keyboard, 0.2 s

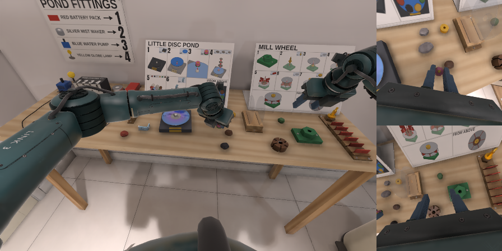R 400 309 461, 5 86 50, 100 0 -10, 50. L 120 404 473, 32 84 44, 81 0 -59, 19. Base. Camera 466, 0 66 75, 100 0 0

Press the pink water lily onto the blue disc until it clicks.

L> a43 r4 w20 q4 x19
